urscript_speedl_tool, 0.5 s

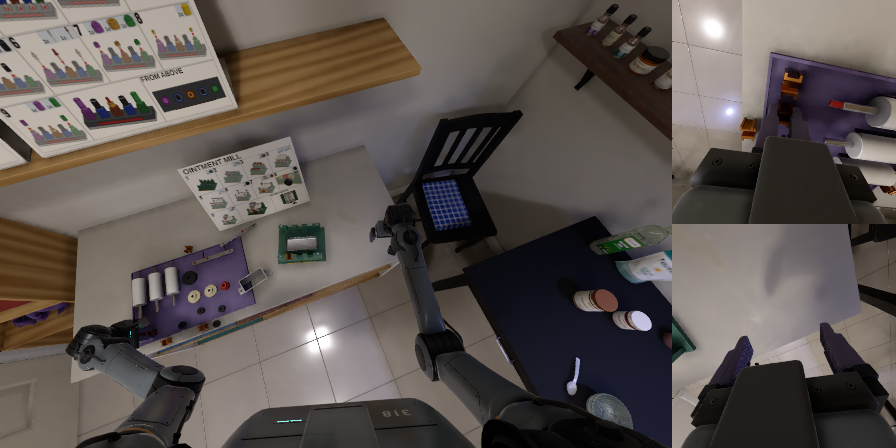R 189 823 265, 0 100 0, 100 0 6, 94. L -683 905 -77, 0 100 0, -35 0 94, 18. Base. Camera 940, 0 93 36, 100 0 0

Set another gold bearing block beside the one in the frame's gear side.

speedl(in_tool([0.000, 0.000, 0.000, 0.00, 0.00, 0.00]), a=5) # right
rq_move(0) # right
speedl(in_tool([-0.069, 0.009, -0.118, 0.01, 0.01, 0.03]), a=5) # left
rq_move(254) # left
set_base([0.000, 0.000, 0.000])
